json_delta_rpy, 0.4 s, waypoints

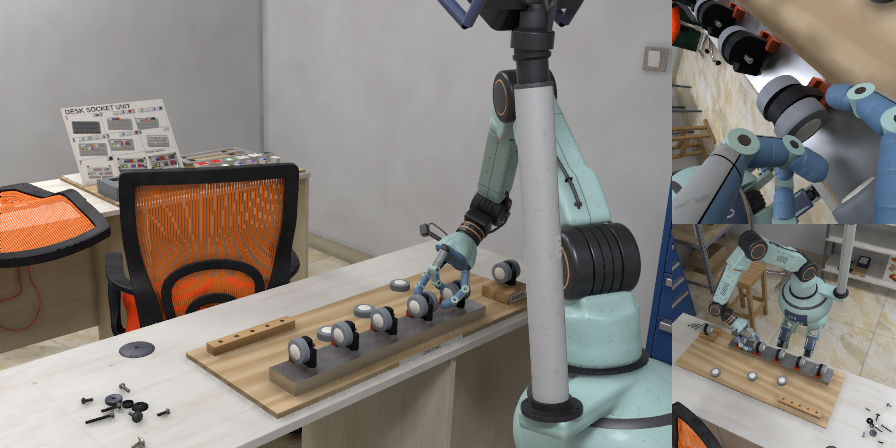R 379 -77 103, 1 78 -62, 0 -62 -78, 60, tips 0 24 110, 39 22 147, -39 23 147. Base. Camera -651 1129 748, 71 -64 -30, -67 -75 2

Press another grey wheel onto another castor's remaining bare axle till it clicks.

{"arm": {"position": {"x": 37.9, "y": -20.8, "z": 26.7}, "rotation": {"roll": -17.3, "pitch": 0.4, "yaw": -0.1}, "thumb": {"thumb_x": 0.0, "thumb_y": 0.0, "thumb_z": 2.2}, "index": {"index_x": -0.2, "index_y": 0.0, "index_z": -0.1}, "middle": {"middle_x": -0.2, "middle_y": -0.8, "middle_z": -0.4}}, "base": {"forward": -0.1, "left": 0.0, "turn_left": 0.0}}
